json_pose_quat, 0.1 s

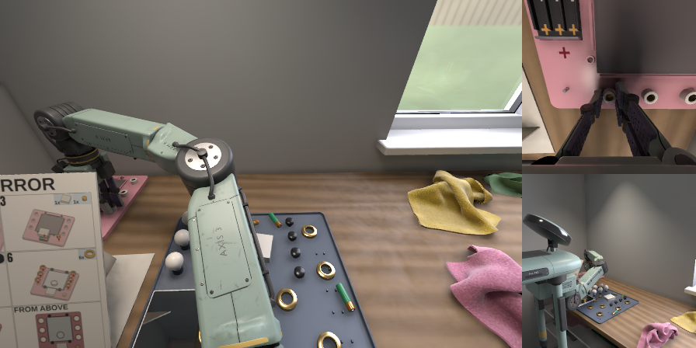R 685 425 36, 0 0 -100, 100 1 0, 21. Base. Camera 244 0 443, 83 0 -56, 0 -100 0
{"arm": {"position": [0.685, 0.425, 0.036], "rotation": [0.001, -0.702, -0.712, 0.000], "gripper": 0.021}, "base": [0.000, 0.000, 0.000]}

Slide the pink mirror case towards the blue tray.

{"arm": {"position": [0.682, 0.400, 0.036], "rotation": [0.001, -0.702, -0.712, 0.001], "gripper": 0.009}}
